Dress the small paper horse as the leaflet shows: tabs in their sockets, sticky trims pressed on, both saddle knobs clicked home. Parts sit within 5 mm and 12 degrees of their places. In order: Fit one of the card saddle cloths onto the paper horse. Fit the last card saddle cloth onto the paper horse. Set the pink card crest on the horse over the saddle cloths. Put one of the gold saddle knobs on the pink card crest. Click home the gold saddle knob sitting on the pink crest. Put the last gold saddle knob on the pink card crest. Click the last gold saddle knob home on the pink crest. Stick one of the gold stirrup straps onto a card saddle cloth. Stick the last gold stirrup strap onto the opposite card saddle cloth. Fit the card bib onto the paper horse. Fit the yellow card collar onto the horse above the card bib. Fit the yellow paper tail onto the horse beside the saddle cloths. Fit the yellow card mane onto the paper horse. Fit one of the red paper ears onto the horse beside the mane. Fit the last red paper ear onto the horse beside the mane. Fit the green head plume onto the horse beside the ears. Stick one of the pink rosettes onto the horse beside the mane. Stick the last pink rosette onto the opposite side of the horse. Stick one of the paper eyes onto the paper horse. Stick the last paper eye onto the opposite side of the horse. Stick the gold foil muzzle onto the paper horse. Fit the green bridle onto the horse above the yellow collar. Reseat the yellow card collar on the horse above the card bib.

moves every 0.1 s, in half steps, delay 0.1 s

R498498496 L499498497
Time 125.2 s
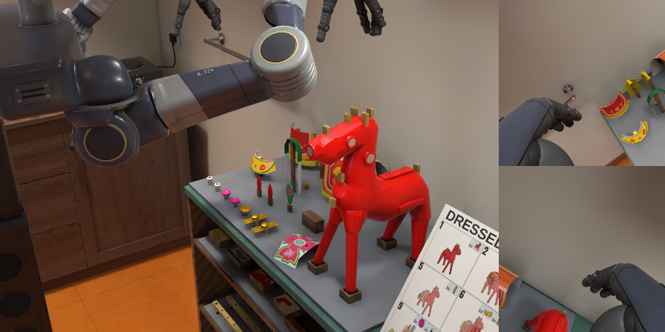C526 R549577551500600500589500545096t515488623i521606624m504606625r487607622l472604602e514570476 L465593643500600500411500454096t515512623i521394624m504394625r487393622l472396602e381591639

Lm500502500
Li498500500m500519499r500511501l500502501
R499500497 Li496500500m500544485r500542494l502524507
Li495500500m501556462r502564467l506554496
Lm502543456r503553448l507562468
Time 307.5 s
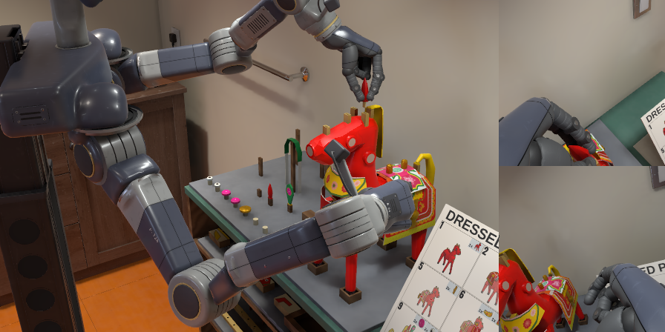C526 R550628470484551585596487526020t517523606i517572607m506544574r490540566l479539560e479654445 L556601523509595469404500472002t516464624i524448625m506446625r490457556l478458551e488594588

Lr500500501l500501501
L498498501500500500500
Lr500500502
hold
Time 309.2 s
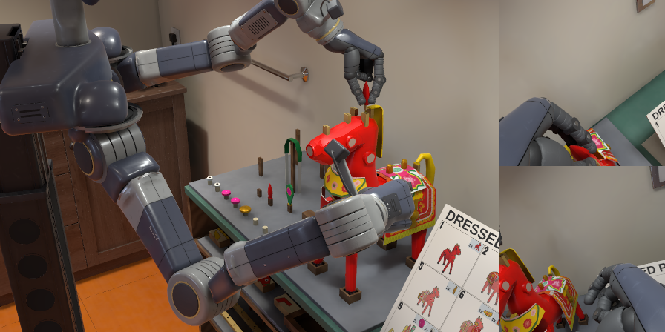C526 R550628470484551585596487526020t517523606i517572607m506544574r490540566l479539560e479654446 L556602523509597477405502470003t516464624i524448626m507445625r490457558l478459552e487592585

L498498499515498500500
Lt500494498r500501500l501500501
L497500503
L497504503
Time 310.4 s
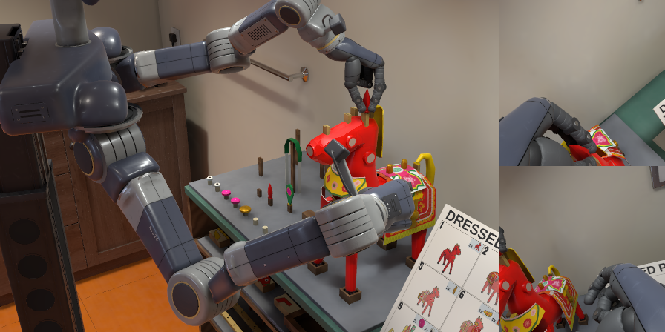C526 R550627470484551585596487526020t517523606i517572607m506544574r490540566l479539560e479654446 L556605522509599486405505469002t516464624i524447626m507445625r490458559l479459553e487592581

Lt500496499m499503499
Lt500499500i500501500m500501500
Lt500501500i500499500m500499500
Lt500502500i500498500m501498500
Lt500503500i500496500m500496500
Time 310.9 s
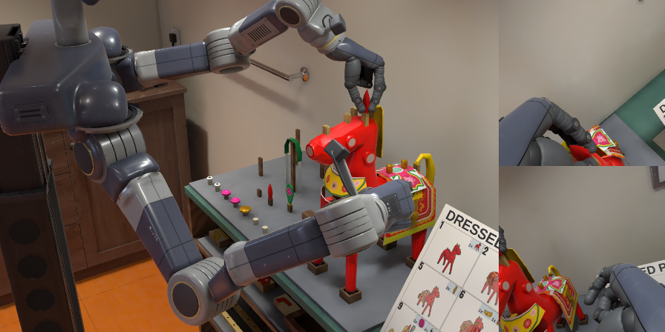C526 R550628470484551585596487526020t517523606i517572607m506544574r490540566l479539560e479654446 L556605522509599486405504469004t516465624i524447626m507445626r490458559l479459553e487592581

Lt500504500i500495500m500495500
Lt500505500i500491500m500493500r500501503l500500502
Lt499502500r500502503l500500503
Lr500502504l500502505
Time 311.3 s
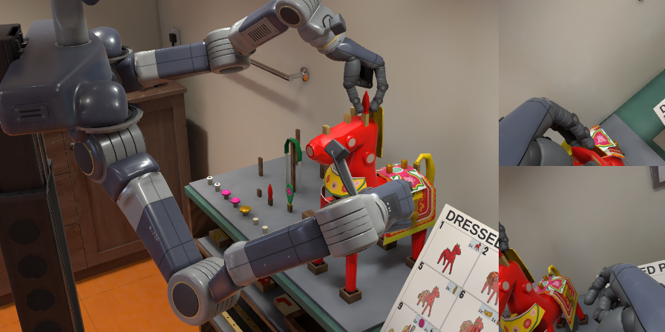C526 R550628470484551585596487526020t517523606i517572607m506544574r490540566l479539560e479654446 L557605522509599486405504469016t516470624i524440626m507438626r490459560l478459554e487592581

Lr500501503l501502503
Ll501501503
L493488509r500500502
L491478516r500500502
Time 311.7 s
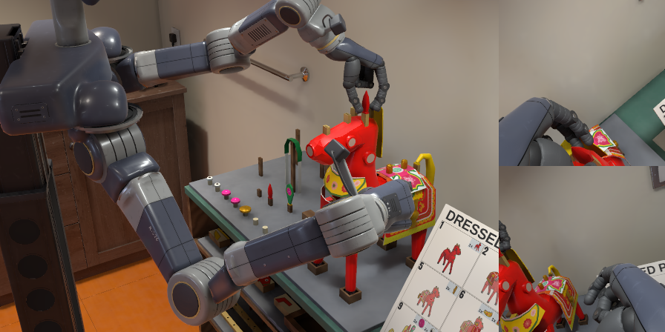C526 R550628470484551585596487526020t517523606i517572607m506544574r490540566l479539560e479654446 L556605523509599486405504469018t515469624i524437626m507436626r490460564l479461558e487592581

L490474528l500500501
L487474538r500499501
L481480551
L476492562e503504561
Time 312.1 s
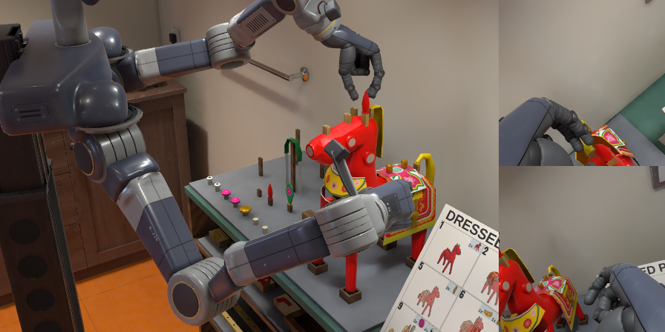C526 R550627470484551585596487526020t517523606i517572607m506544574r490540566l479539560e479654446 L555600529510598485405505469018t515469624i524437626m507436626r490460565l479461560e487590585

L469524566498500499500e504526580
L464554569e502550590
L462570568496500501500
L460574568495500503500
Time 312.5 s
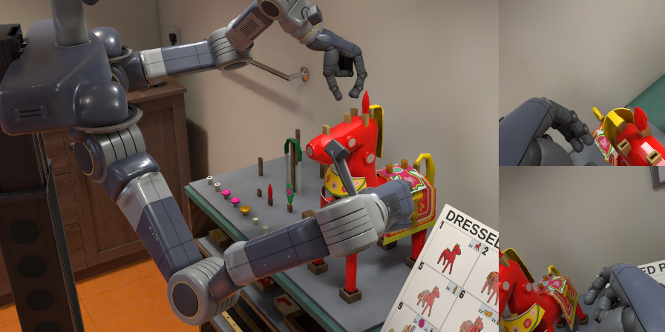C526 R550628470484551585596487526020t517523606i517572607m506544574r490540566l479539560e479654446 L548607543510598484405505469018t515469624i524437626m507436626r490460566l479461560e488596602

L460574568496502501500
L460572568496502501500
L459572570496502501500e461566578
L459574570e453564576
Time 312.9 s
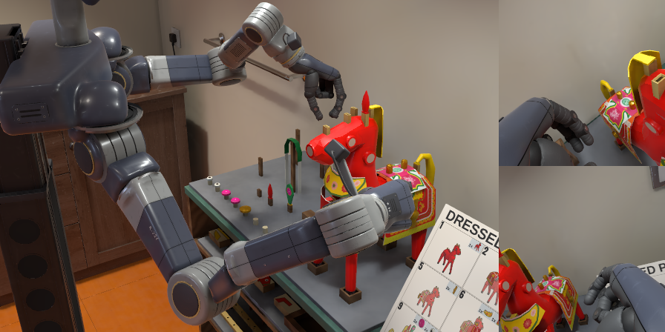C526 R550627470484551585596487526020t517523606i517572607m506544574r490540566l479539560e479654446 L540624558510598480405504470018t515469624i524437626m507436626r490460566l479461560e484612621

L460574568496500501500e448566566
L460574568496500501500e438570564
L460574568496502501500e430566557
L460574568
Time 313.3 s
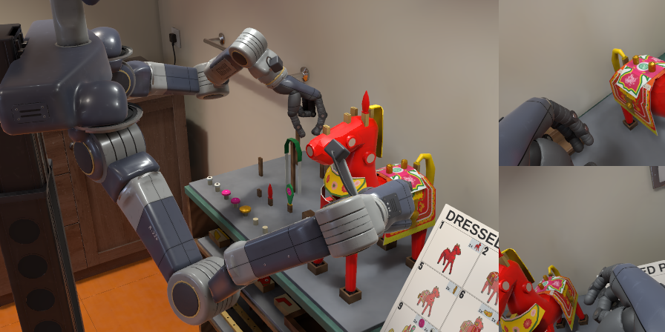C526 R550627470484551585596487526020t517523606i517572607m506544574r490540566l479539560e479654446 L532640573510597478405503470018t515469624i524437626m507436626r490460566l479461560e471627637

L459574570496502501500
L460574568
L462574568496500501500e396562529
L462574568496500501500e390556521
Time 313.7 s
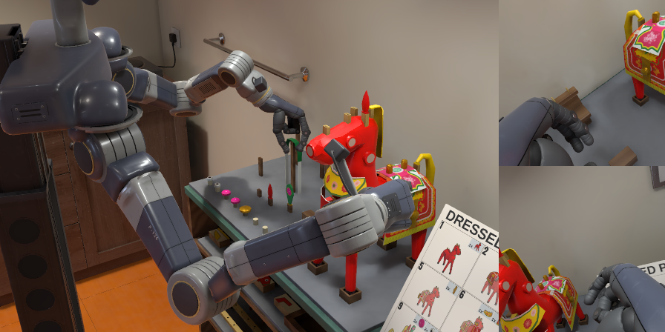C526 R550627470484551585596487526020t517523606i517572607m506544574r490540566l479539560e479654446 L523657587509596474404502471018t515469624i524437626m507436626r490460566l479461560e452643647

L460574568496502499500e386556507
L460572568496502499500e387552497
L460572568496500501500e391542488
L461572566
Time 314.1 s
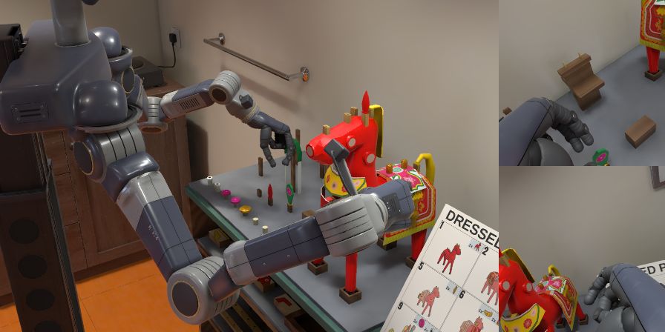C526 R550627470484551585596487526020t517523606i517572607m506544574r490540566l479539560e479654446 L516671600509595471404501472018t515469624i524437626m507436626r490460566l479461560e426655649

L468570555498500501500
L476562541
L486548521498502499500
L495534505
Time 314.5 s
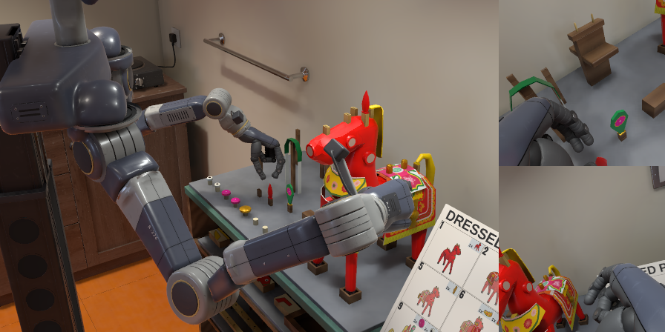C526 R550627470484551585596487526020t517523606i517572607m506544574r490540566l479539560e479654446 L509688613509595469404500472018t515469624i524437626m507436626r490460566l479461560e408662644

L498518499
hold
hold
hold
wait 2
